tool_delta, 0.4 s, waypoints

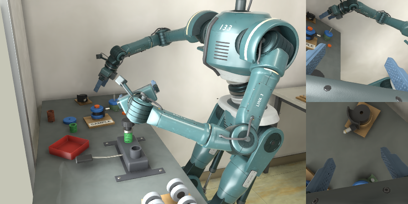R -269 466 1407, -49 87 11, 24 1 97, 85. L -49 322 933, -7 7 99, 90 -42 10, 110. Base. Camera 574, 1 36 93, 100 -1 0

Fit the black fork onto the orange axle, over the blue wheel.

R578515572495504508501 L500500500 B500500500
